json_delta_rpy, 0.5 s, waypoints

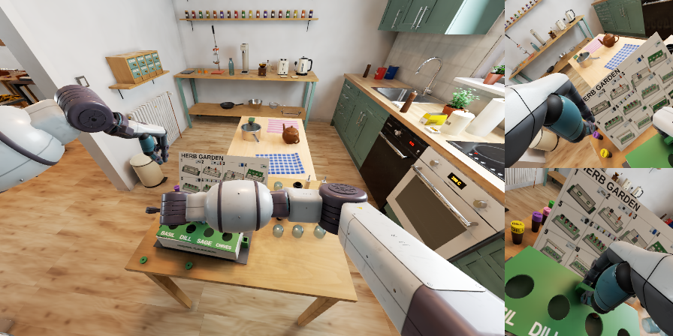R 525 255 113, 0 -1 -100, 100 -9 0, 7, tips 21 42 153, 32 70 155, 9 70 154. L 603 396 344, 0 1 -100, -98 20 0, 0, tips 19 -48 152, 26 -64 155, 9 -54 86. Base. Camera 160 10 715, 75 9 -65, 12 -99 0

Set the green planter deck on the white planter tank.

{"right": {"position": {"x": 0.0, "y": -1.0, "z": 0.0}, "rotation": {"roll": 0.0, "pitch": 0.2, "yaw": 0.0}, "grip": 0.13, "thumb": {"thumb_x": 0.3, "thumb_y": -4.6, "thumb_z": 0.4}, "index": {"index_x": -1.0, "index_y": 5.0, "index_z": 0.3}, "middle": {"middle_x": 0.1, "middle_y": 4.8, "middle_z": 0.3}}, "left": {"position": {"x": 0.1, "y": 0.0, "z": 0.0}, "thumb": {"thumb_x": 1.9, "thumb_y": -3.4, "thumb_z": -0.1}, "index": {"index_x": 0.3, "index_y": 1.2, "index_z": -1.0}, "middle": {"middle_x": 0.0, "middle_y": 0.0, "middle_z": 0.5}}, "base": {"forward": 0.0, "left": 0.1, "turn_left": 0.0}}
